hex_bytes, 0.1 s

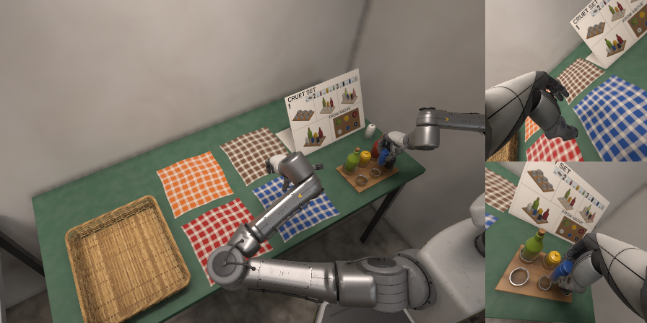R 570 1008 842, 0 100 0, -25 0 97, 25, tips 15 31 134, 25 73 135, 6 72 135, -11 68 132. L 126 942 680, 0 100 0, 34 0 -94, 69, tips 12 -8 134, 25 -93 136, 6 -93 135, -11 -95 132. Base. Camera 1165, -1 78 63, 100 1 0

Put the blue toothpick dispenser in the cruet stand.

7FE802880800800800E7F8008008008008008008008008008008008007FC80280480080080055B800800800800800800800800800800800800800800800
